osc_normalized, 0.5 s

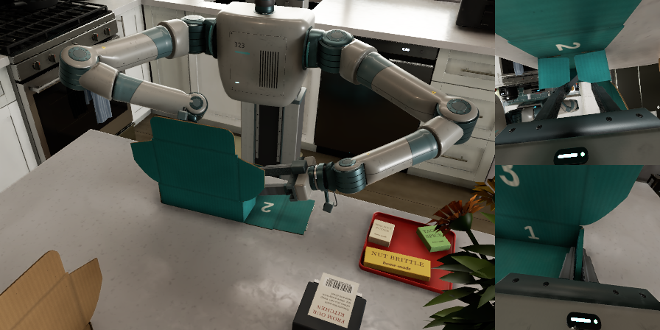R 587 -117 24, 80 -1 -60, -2 -100 -1, 13. L 551 112 85, 0 -96 -28, 100 0 -1, 67. Base. Camera 1457 384 808, -78 -24 -58, -30 95 1

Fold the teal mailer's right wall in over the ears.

[-0.003, -0.001, 0.084, 0.006, 0.064, 0.001, 0.81, 0.000, 0.000, 0.000, 0.000, 0.000, 0.000, -0.05, -0.002, 0.001, 0.001]
